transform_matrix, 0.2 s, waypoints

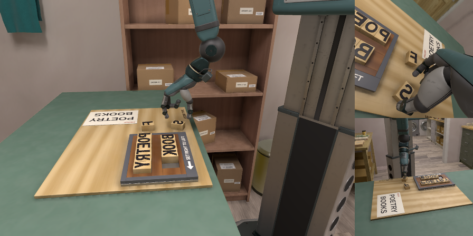R 326 -263 62, -5 4 -100, 69 -72 -6, 39, tips 15 9 125, 15 84 125, 6 43 74. Base. Camera 734 325 359, -52 -76 -39, -82 57 0
matrix: 0.720 0.693 -0.047 0.326 0.694 -0.719 0.036 -0.263 -0.009 -0.059 -0.998 0.062; gripper: 0.039; thumb: 0.015 0.009 0.125; index: 0.015 0.084 0.125; middle: 0.006 0.043 0.074
base: 0.000 0.000 0.000

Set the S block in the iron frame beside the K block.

matrix: 0.806 0.590 0.048 0.319 0.588 -0.808 0.039 -0.270 0.062 -0.003 -0.998 0.058; middle: 0.006 0.044 0.072
base: 0.001 0.000 0.000
